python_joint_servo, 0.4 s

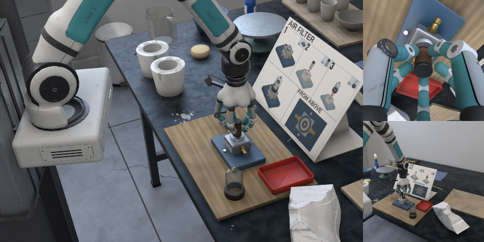R joints -19 35 113 0 32 26, 515 161 920, 0 0 -100, 99 -11 0, 35, tips 0 -25 146, 24 -8 147, 16 21 146, -15 21 146, -25 -8 146. Torso joints 763. Camera 385 -1021 1825, -2 80 -59, 100 -3 -8
arm.servo_j([-0.339, 0.614, 1.975, -0.001, 0.551, 0.448])
arm.gripper.move(0.035)
arm.move_thumb(0.000, -0.025, 0.146)
arm.move_index(0.024, -0.008, 0.147)
arm.move_middle(0.016, 0.021, 0.146)
arm.move_ring(-0.015, 0.021, 0.146)
arm.move_little(-0.025, -0.008, 0.146)
torso.move(0.763)

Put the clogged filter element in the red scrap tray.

arm.servo_j([-0.339, 0.617, 1.969, -0.001, 0.558, 1.317])
arm.gripper.move(0.029)
arm.move_thumb(0.000, -0.021, 0.146)
arm.move_index(0.019, -0.006, 0.146)
arm.move_middle(0.013, 0.018, 0.146)
arm.move_ring(-0.013, 0.017, 0.146)
arm.move_little(-0.020, -0.007, 0.146)
